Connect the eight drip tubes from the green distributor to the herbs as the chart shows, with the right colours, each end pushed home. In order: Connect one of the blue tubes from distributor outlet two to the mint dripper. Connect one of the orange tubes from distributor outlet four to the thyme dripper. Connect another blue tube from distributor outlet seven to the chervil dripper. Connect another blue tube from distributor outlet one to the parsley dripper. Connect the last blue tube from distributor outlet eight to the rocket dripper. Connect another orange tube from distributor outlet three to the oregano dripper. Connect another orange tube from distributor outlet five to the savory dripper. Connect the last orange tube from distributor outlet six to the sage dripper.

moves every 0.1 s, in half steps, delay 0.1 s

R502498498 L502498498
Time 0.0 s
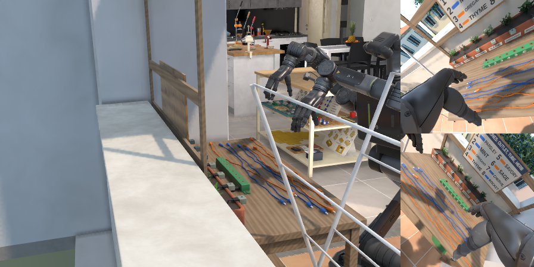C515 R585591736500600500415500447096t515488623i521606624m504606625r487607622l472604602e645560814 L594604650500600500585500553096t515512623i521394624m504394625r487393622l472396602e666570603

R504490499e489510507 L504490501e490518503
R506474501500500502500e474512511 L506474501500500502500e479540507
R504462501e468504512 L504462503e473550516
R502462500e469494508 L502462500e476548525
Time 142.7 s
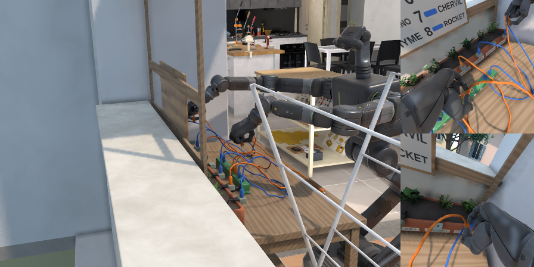C515 R484623758486594469401489511002t517535606i518558608m506545562r490544555l478543550e583590813 L534629679508592539599496490002t516466606i518442608m507455562r490457556l478459551e621590613

R486522422463512498500m500500501r500499501l500499500e485524465 L444566516532506505500
R491532433463512498500e490528475 L466574509530506504500
R499538456461512500500e500536494 L485570502531506502500
R505536474466510501500 L498554499526504503500
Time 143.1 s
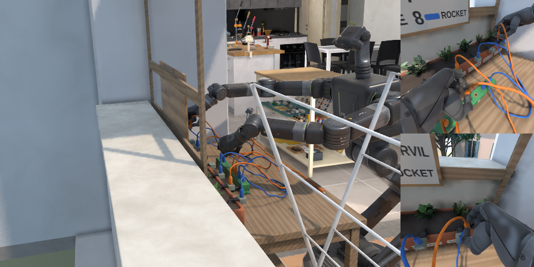C515 R481628743483583446403494522002t517535606i520558608m506546562r490543556l478542550e580594806 L523642683509581558599500485002t516466606i518442608m507455562r490457556l478459551e616604621

R505526489477506500500t502511494i500490494l501500501 L503538497518502503500t504482490i504518487l500499500
R505514491487502501500t502511496i500489494 L504522499510502503500t503484491i503516490
R504506495t502511495 Lt502488494i502512493m500500499r500499499
hold
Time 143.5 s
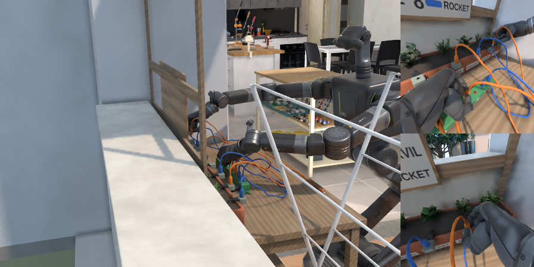C515 R481633740481574435403498526002t517534606i518558608m506546562r490543556l478542551e581600807 L523649684509574566599503483002t517466607i519442608m507455562r490457556l478458551e617614624

Lt502486492i503514492m500500501
L502498499t502484491i503516490m500500501
Lt503481489i504517488r500501500
Lt503479487i504519486
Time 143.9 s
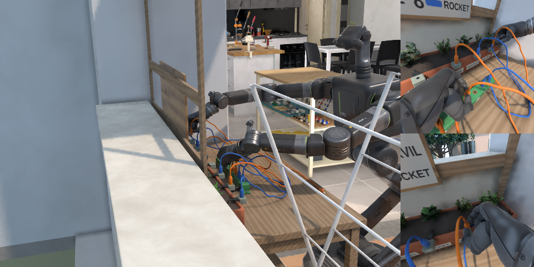C515 R481634740481574435403498526002t517534606i518558608m506546562r490543556l478542551e581600807 L523649684509574566599503483002t517466607i519442609m507455563r490456555l478458550e617614624

L503498497t502483491i502516490m500500499
R503496497 Lt502486493i503513492r500499500
Lt502488494i502512493
hold
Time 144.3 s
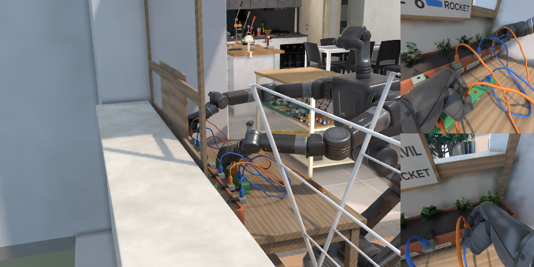C515 R481633740481574435403498526002t517534606i518558608m506546562r490543556l478542551e581600807 L523649683509574566599503483003t517466607i518442609m507455562r490457555l478458550e617614624

Lm500500501
hold
L504496499
R504494499
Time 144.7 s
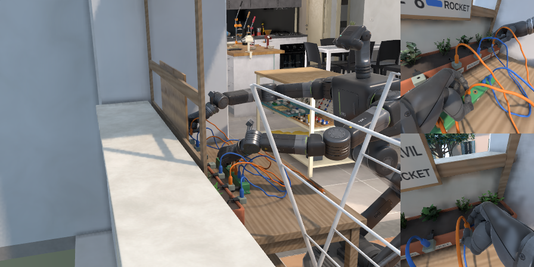C515 R481633740481574435403498526002t517534606i518558608m506546562r490543556l478542551e581600807 L523649683509574566599503483002t517466607i521443609m507455563r490456556l478458551e617614624

R504484499
R503470497
R500454492
R499444487
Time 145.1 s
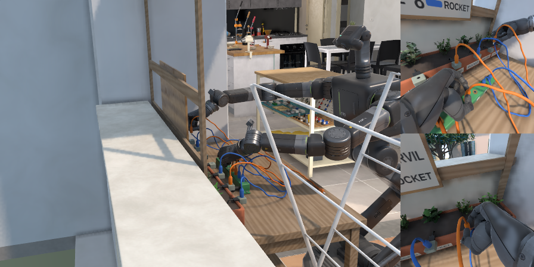C515 R481630740481574435403498526002t517534606i518558608m506546562r490543556l478542551e581599808 L523649683509574566599503483002t517466607i521443609m507455563r490456556l478458551e618614623

R499440487 L502498499
R500444485
R501456490
R500468492
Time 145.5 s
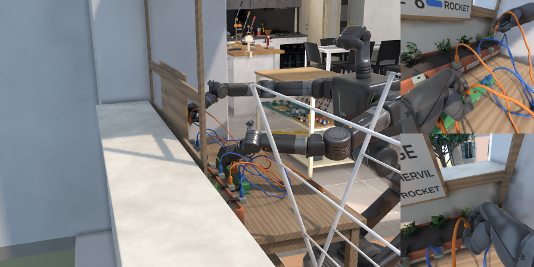C515 R480619737481574435403498526002t517534606i518558608m506546562r490543556l478542551e580595805 L523649683509574566599503483002t517466607i521443609m507455563r490456556l478458551e618614623

R501482496
hold
hold
hold
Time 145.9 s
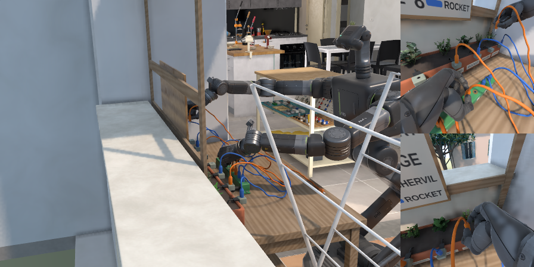C515 R480616736481574435403498526002t517534606i518558608m506546562r490543556l478542551e579594804 L523649683509574566599503483002t517466607i521443609m507455563r490456556l478458551e618614623

hold
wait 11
R504506501498500499500
R505514504
R507526506498500501500e504510509
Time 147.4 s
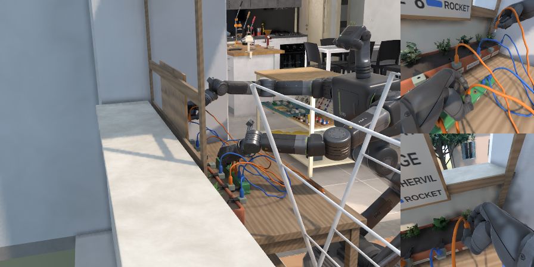C515 R480617737481573435403498526003t517534606i518558608m506546562r490543556l478542551e579594805 L523649683509574566599503483002t517466607i521443609m507455563r490456556l478458551e618614623

R506534508496500501500e505514512
R506546510496500501500e504522509
R506550510496500501500e506528508
R505546505495500503500e507526506
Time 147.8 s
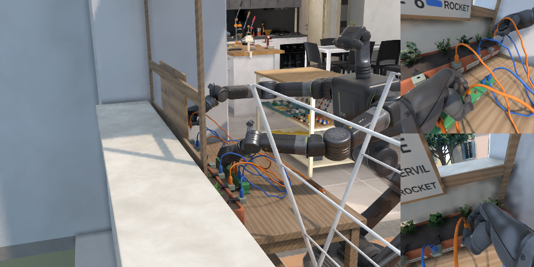C515 R481625739481572433403498526003t517534606i518558608m506546562r490543556l478542551e581597807 L523649683509574566599503483002t517466607i521443609m507455563r490456556l478458551e618614623

R505538504
R504526501496502501500
R502516501
hold
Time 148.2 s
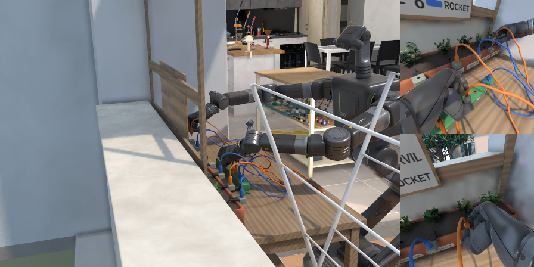C515 R481633739480569431404498526002t517534606i518558608m506546562r490543556l478542551e582601809 L523649683509574566599503483002t517466607i521443609m507455563r490456556l478458551e618614623

R502500499
hold
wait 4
R502500499502498501500 L502500499504500493500
R502504499504498499500 L501504498506500485500
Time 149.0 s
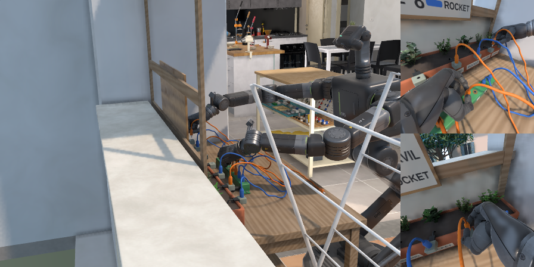C515 R481634739480569431404498527002t517534606i518558608m506546562r490543556l478542551e582602809 L523649683509574566599503483002t517466607i521443609m507455563r490456556l478458551e618614623

R501508498502500499500 L500506500506500487500
R502508499 L500506500
R502510499 L502508499
R502508499 L503508497t502486492i501513491
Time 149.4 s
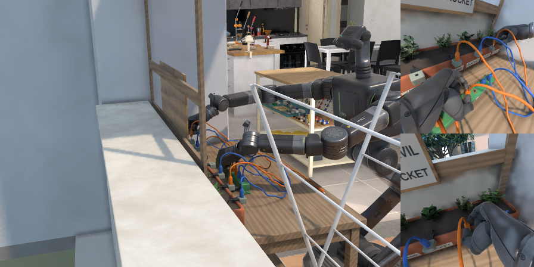C515 R481636739480570432403498526002t517534606i518558608m506546562r490543556l478542551e582602808 L523650683514571569599496483002t517466607i521443609m507455563r490456556l478458551e616614626

R503508497 L502508499t502484491i501515490
R502506499 L502508499t502481489i503517488
R502510499 L504514499t502479487i504519487
R502514499t502514493i503487492 L504516499t503477486i505521485
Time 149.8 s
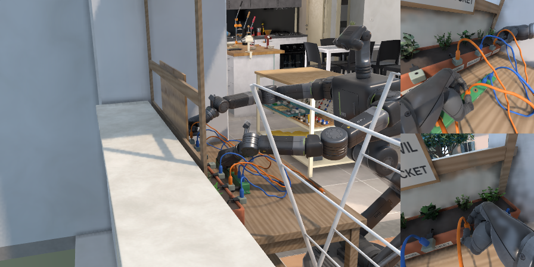C515 R481637739480570432404498526003t517534606i518558608m506546562r490543556l478542551e582603808 L523652683514571569599497483002t518466607i518442609m507455563r490456556l478458551e616615627

R503514497t502516491i503485491 L504516499t503476485i505522484
Rt503518490i504483489
Rt503520488i504481487 Li505522484
Rt503522486i504479485
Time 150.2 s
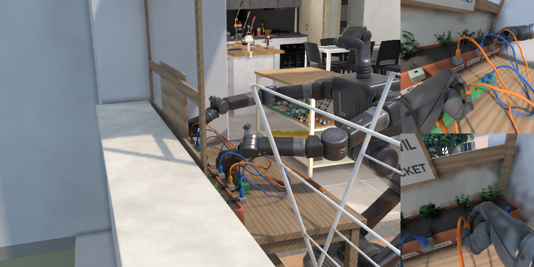C515 R481638739480570432404498526002t518534606i519558608m506546562r490543556l478542551e582604807 L523653683514571569599497484002t518466607i518442609m507455563r490456556l478458551e616616627

Rt503523485
hold
hold
R502510499 L504514501
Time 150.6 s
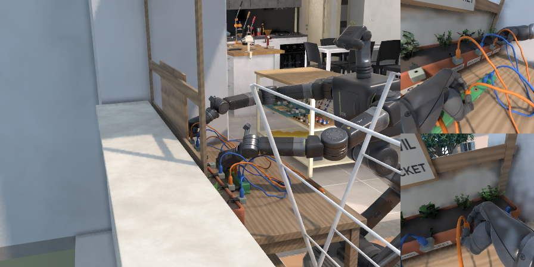C515 R481639739480570432404498526002t518534606i519558608m506546562r490543556l478542551e582604807 L523653683514571569599497484002t518466607i519442609m507455563r490456556l478458551e616616627

R502516499 L504520501
R502522499 L504524499
R502526499 L504528499
R502528499 L504532499
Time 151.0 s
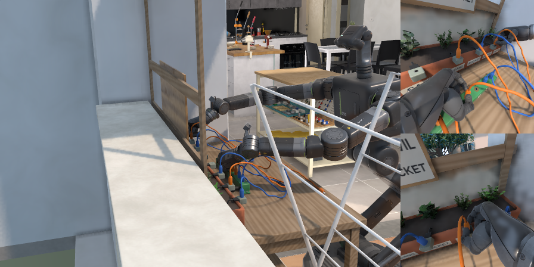C515 R481639740479570431404497526002t519534606i519558608m506546562r490543556l478542551e582605807 L523653683513571569599497484002t519466607i519443608m507455563r490456556l478458551e616616628

R503532497 L504532501
L504526501
L504526499
R502522499
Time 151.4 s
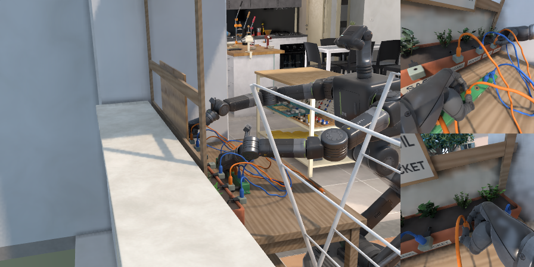C515 R481640740479570431404497526002t520535606i519558608m506546562r490543556l478542551e582605807 L523655683513571569599498484003t519466607i519443608m507455563r490456556l478458551e616617628

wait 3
R502514499t501521487i503481487m500499501 L504516499t501478487i504519487m500500501r500501501l501501501
R503506497t499511495i501490494m500499505r500498503l501498502 L502508499t500488494i502509493m500501505r500501502l501502503
R503502497t498499500i499503499m500500507r500499505l500499504 L502502499t498500499i499497498m500501506r500502505l501502506
R504498499t498494500i499507500m500499510r500498506l500498505 L502498499t498505500i499492500m500502508r500502506l501502507
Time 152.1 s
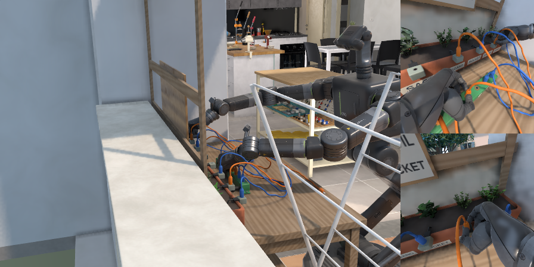C515 R481640739480570432404498526002t519534606i518559608m506545566r490542558l479540552e582605807 L523655683514571569599497483002t520466607i519443608m507456566r490457557l478459553e616617628

R503490503t498493501i499508501m500498505l500499504 L501490496t497507500i498491500m500501507r500501504l500501505
R505480505502500501500t499494501m500499504r500500502l500500503 L502480494500500500500t498506500i499494501m500501504l500501503
R508472508508498500500t500498500i500501500r500500502l501500504 L502472492494500500500i500498500m500499502r500500502
R509466513516496500500r500500502l501500504 L502464492484498500500e493458488
